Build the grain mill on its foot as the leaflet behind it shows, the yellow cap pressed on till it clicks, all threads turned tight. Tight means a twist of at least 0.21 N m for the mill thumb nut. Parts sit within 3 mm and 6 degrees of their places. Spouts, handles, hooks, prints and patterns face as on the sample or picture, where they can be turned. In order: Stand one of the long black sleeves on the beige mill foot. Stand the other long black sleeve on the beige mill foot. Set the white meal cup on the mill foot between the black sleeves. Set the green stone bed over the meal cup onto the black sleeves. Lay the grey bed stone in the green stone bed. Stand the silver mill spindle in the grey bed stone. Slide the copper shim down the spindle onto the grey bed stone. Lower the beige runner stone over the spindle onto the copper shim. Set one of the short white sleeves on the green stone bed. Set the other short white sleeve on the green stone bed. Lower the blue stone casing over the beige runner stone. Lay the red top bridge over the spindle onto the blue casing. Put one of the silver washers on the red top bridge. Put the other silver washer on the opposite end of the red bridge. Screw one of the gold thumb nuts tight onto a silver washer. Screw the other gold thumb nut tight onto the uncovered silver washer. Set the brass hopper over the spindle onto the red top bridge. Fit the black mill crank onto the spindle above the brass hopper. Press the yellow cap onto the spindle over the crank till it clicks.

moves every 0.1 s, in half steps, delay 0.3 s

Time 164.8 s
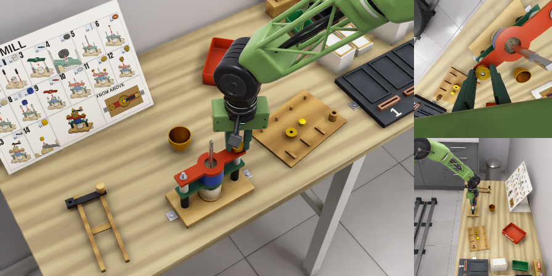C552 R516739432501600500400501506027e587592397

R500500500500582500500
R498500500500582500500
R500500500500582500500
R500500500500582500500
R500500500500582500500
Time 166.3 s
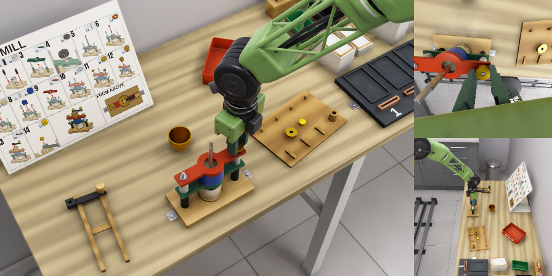C552 R516739431500600500572500569026e587592397

R500498500500582500500
R500498500500582500500
R500498500500582500500
R500498500500582500500
R500498500500582500500
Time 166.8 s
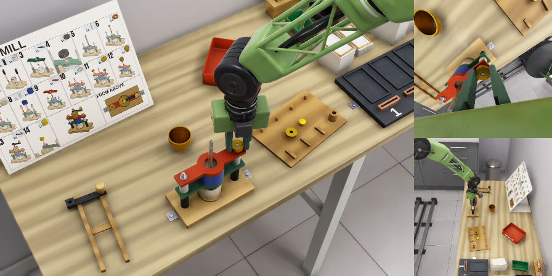C552 R516739431500600500600500499026e587592397

R500498500500582500500
R500498500500582500500
R500498500500582500500
R500498500500582500500
R500498500500582500500
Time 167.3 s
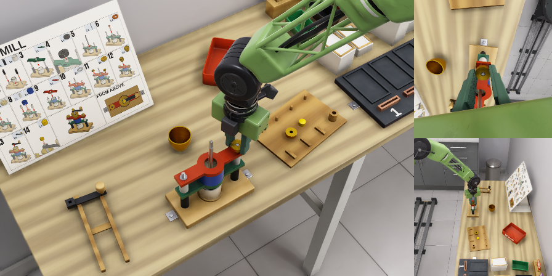C552 R516739431500600500571500429026e587592397

R500498500500582500500
R500498500500576500500
R500498500500560500500
R500498500500540500500
R500498500500520500500
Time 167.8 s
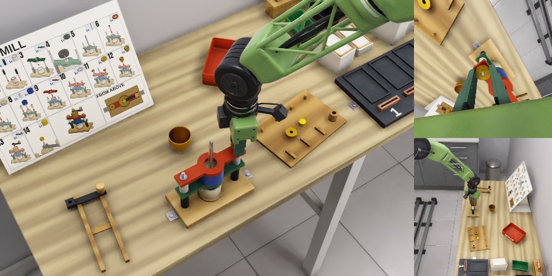C552 R516739431500600500502500400026e587592397

hold
hold
hold
hold
hold
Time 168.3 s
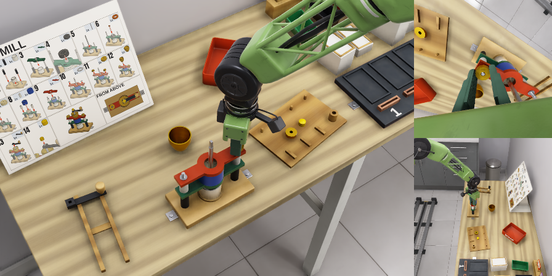C552 R516739431500600500477500403026e587592397

R498500500
hold
hold
R500500500500500500510
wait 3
R500500500500490500500
R500500500500460500500
R500500500500432500500
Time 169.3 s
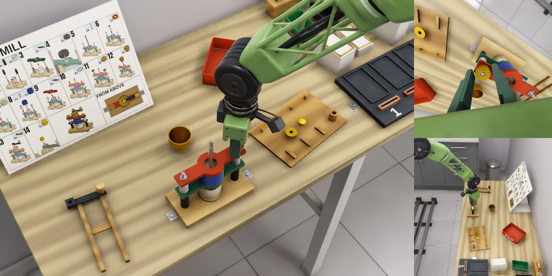C552 R516739431500600500477500403036e587592397

R500500500500420500500
R500500500500420500500
R500500500500420500500
R500500500500420500500
R500500500500420500500
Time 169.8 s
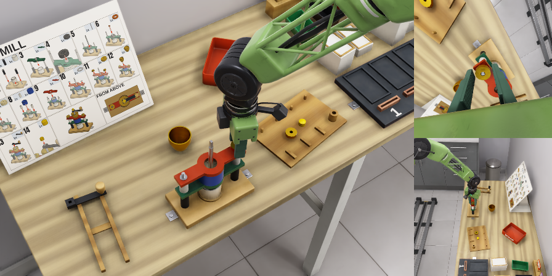C552 R516739431500600500534500406036e587592397

R500500500500420500500
R500500500500420500500
R500500500500420500500
R500500500500420500500
R500500500500420500500
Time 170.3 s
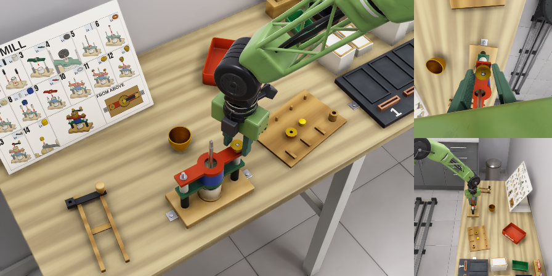C552 R516739431500600500589500455036e587592397

R500500500500420500500
R500500500500420500500
R500500500500420500500
R500500500500420500500
R500500500500420500500
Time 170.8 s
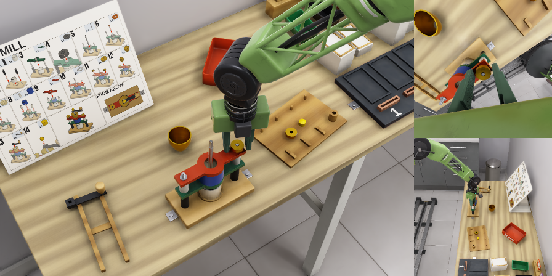C552 R516739431500600500596500529036e587592397

R500500500500420500500
R500500500500420500500
R500500500500422500500
R500500500500422500500
R500500500500420500500
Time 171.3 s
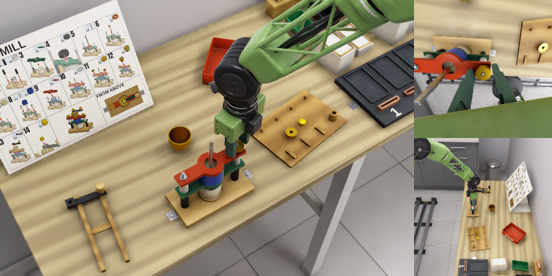C552 R516739431500600500550500587036e587592397

R500500500500420500500
R500500500500420500500
R500500500500420500500
R500500500500420500500
R500500500500420500500
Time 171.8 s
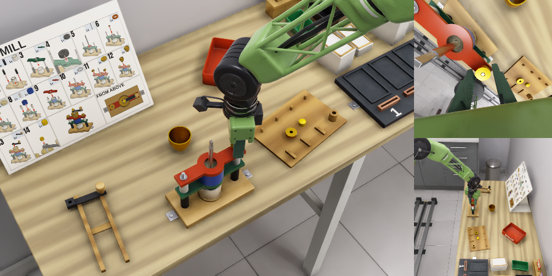C552 R516739431500600500478500597036e587592397

R500500500500420500500
R500500500500420500500
R500500500500420500500
R500500500500420500500
R500500500500420500500
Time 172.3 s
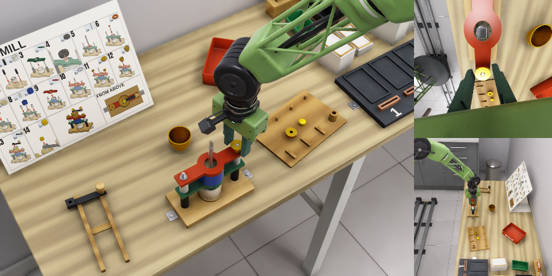C552 R516739431500600500417500556036e587592397

R500500500500420500500
R500500500500420500500
R500500500500420500500
R500500500500422500500
R500500500500436500500
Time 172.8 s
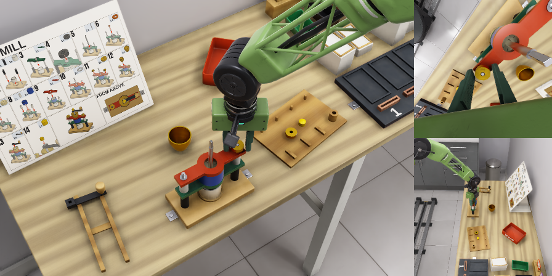C552 R516739431500600500401500483036e587592397

R500502500500452500500
R500502500500472500500
hold
hold
R500500500500502500464
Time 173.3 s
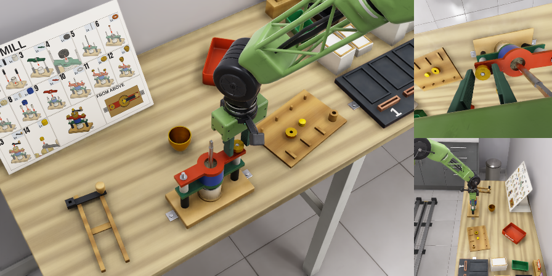C552 R516740431500600500423500436036e587592397

hold
hold
hold
hold
hold
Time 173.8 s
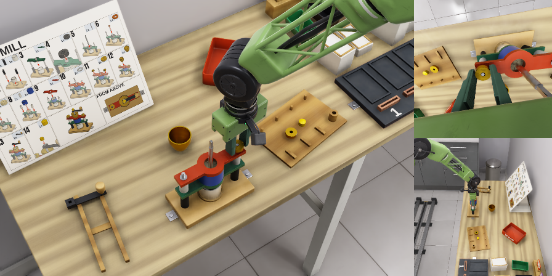C552 R516740432500600500423500436028e587592397

R500498500500532500500
R500498500500566500500
R500498500500580500500
R500498500500580500500
R500498500500580500500
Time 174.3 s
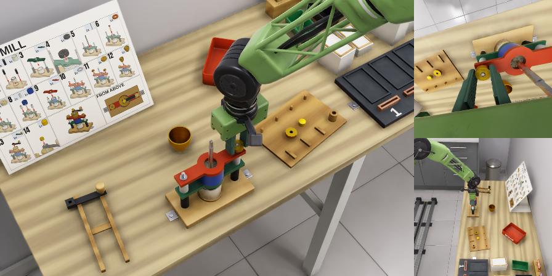C552 R516740432500600500410500456026e587592397

R500498500500580500500
R500498500502580500500
R500498500502580500500
R500498500500580500500
R498498500500580500500
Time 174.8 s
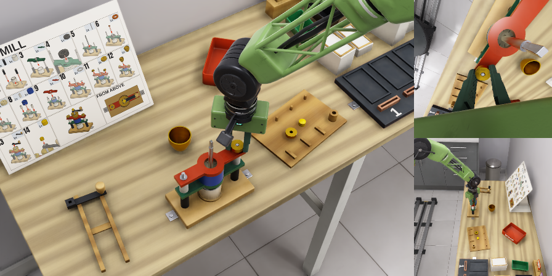C552 R516740432500600500405500530026e587592397

R498498500500580500500
R498498500500580500500
R498498500502580500500
R498498500502580500500
R498498500500580500500
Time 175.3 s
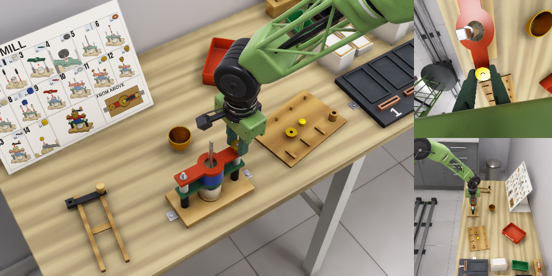C552 R516740431501600500451500587026e587592397

R498498500500580502500
R498498500502580502500
R498498500502580500500
R498498500500580500500
R498498502500580500500
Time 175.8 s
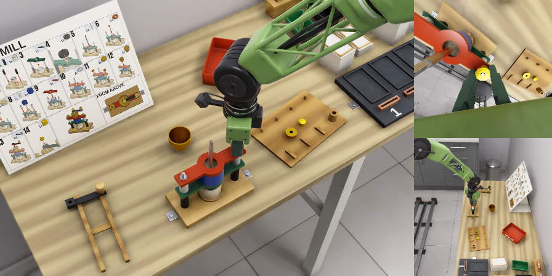C552 R516740431501600500524500597026e587592397

R498498502502580500500
R498498500502582500500
R498498500502582500500
R498498502502580500500
R498498502502580500500
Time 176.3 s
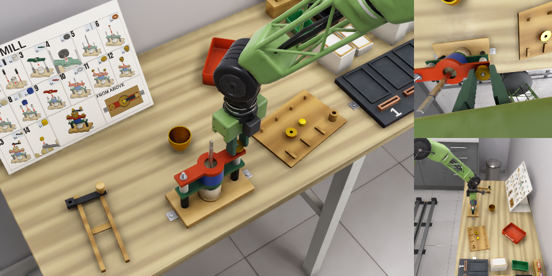C552 R516740431501600500584500554026e587593397

R500498502502580500500
R500498502502580500500
R500498502500580500500
R500498502500580500500
R500498502502580500500
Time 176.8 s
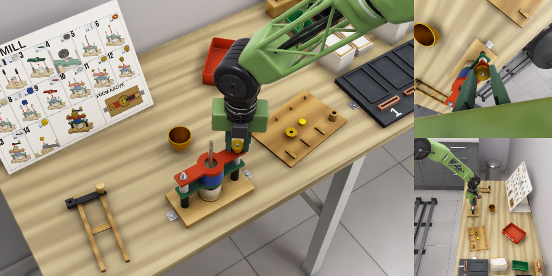C552 R516740431500600500598500481026e587592397

R500498500502580500500
R500498500500580500500
R500498502500580500500
R500496502502580500500
R500496502502580500500
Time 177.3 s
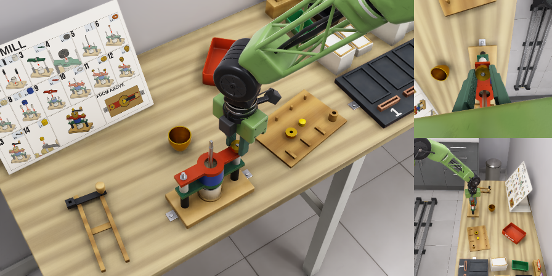C552 R516740431500600500559500419026e587592397

R500496500500580500500
R500496500500570500500
R500496500500552500500
R500496500500532500500
hold
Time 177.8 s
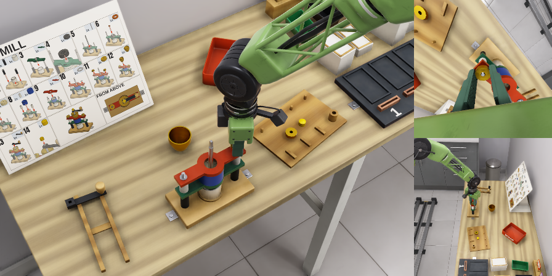C552 R516740431500600500491500400026e587592397

hold
hold
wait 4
R500496500500502500510
hold
hold
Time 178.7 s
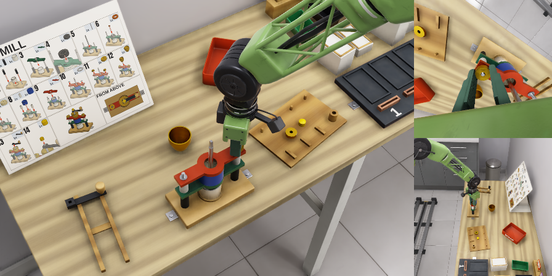C552 R516740431500600500478500402026e587592397

hold
R502500500500494500500
R502500500500464500500
R500500500500434500500
R498500500500422500500
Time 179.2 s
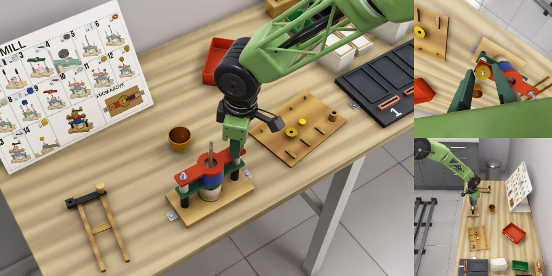C552 R516740431500600500478500402036e587592397

R500500500500420500500
R500500500500418500500
R500500500500418500500
R500500500500420500500
R500500500500420500500
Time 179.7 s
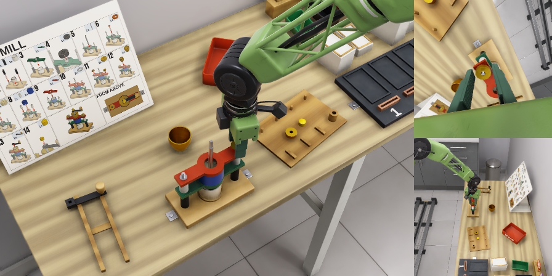C552 R516739431500600500540500408036e587592397

R500500500500420500500
R500500500500420500500
R500500500500418500500
R500500500500418500500
R500500500500420500500
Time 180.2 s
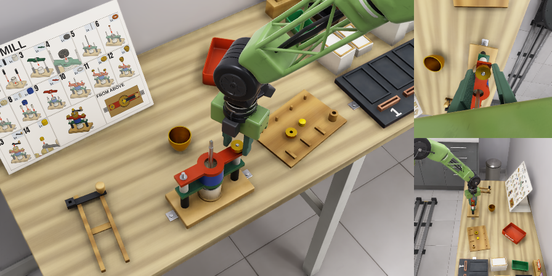C552 R516740431500600500592500461036e587592397

R500500500500426500500
R500500500500444500500
R500500500500464500500
R500500500500482500500
hold
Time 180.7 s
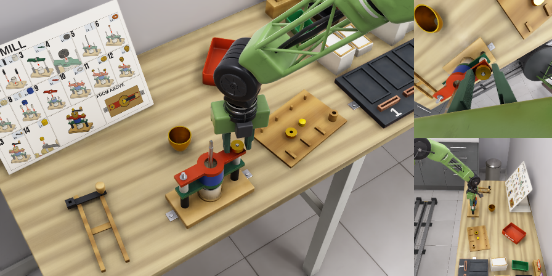C552 R516740431500600500595500532036e587592397

hold
R500500500500502500464
hold
hold
hold
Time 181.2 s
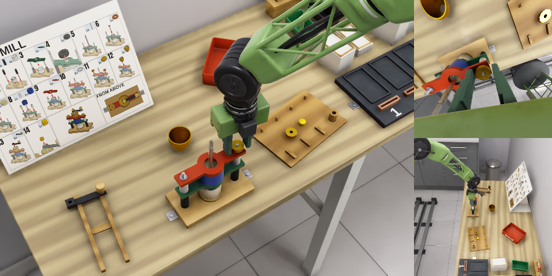C552 R516740431500600500590500543036e587592397

hold
hold
hold
hold
hold
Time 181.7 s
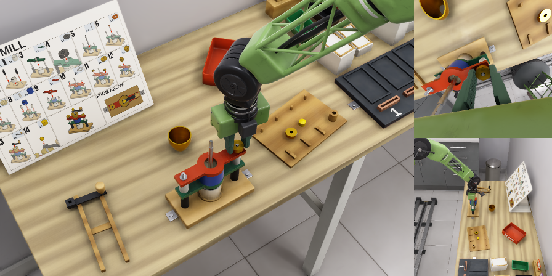C552 R516740432500600500591500542027e587592397

R500500500500534500500
R500500500500570500500
R500500498500586500500
R500500498500586500500
R500500500500584500500
R500500500500580500500
R500500500500580500500
